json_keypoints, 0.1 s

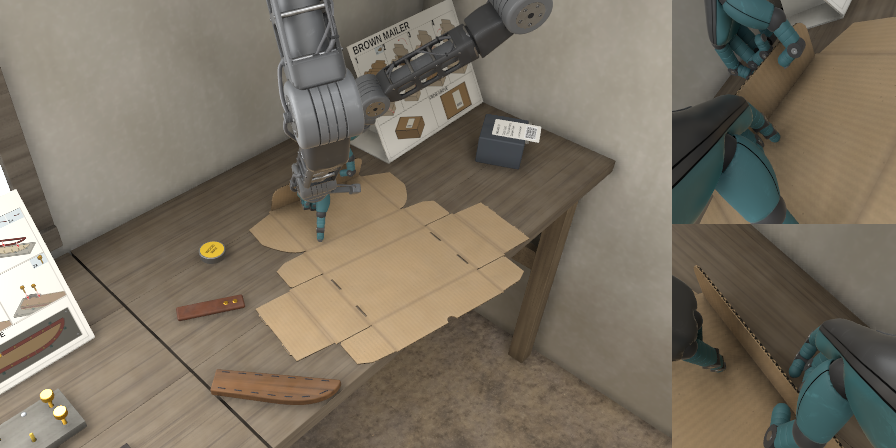R 251 14 45, -24 -3 -97, 85 49 -22, 17, tips 17 28 107, 16 76 107, 6 44 74, -10 40 66. L 171 105 13, 2 0 -100, -92 40 -1, 73, tips 15 15 121, 15 -103 124, 6 -43 74, -10 -40 66. Base. Camera -852 626 966, 67 -37 -65, -48 -88 1
{"right": {"points": [279.3, 18.0, 161.7, 235.2, 4.8, 49.4, 266.6, 22.8, 41.1], "thumb": [17.4, 28.0, 106.7], "index": [16.2, 76.4, 107.5], "middle": [6.0, 43.8, 74.0], "ring": [-10.2, 40.3, 66.3]}, "left": {"points": [169.0, 105.2, 132.5, 128.0, 123.5, 11.8, 213.8, 86.4, 13.2], "thumb": [15.0, 15.1, 121.2], "index": [15.4, -103.4, 124.1], "middle": [6.1, -43.3, 74.4], "ring": [-10.1, -40.1, 66.1]}, "base": [0.0, 0.0, 0.000]}

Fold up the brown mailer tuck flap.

{"right": {"points": [295.8, 24.1, 158.8, 248.0, 13.9, 48.4, 270.8, 23.5, 40.7], "thumb": [17.4, 35.0, 102.7], "index": [18.2, 60.4, 102.5], "middle": [6.0, 43.8, 71.0], "ring": [-10.2, 40.3, 63.3]}, "left": {"points": [166.8, 106.4, 121.1, 130.6, 122.7, 1.2, 202.8, 91.8, 1.0], "thumb": [16.8, 7.4, 122.9], "index": [15.4, -90.9, 126.6], "middle": [6.1, -43.2, 74.8], "ring": [-10.6, -40.1, 66.0]}, "base": [-0.1, 0.2, 0.000]}
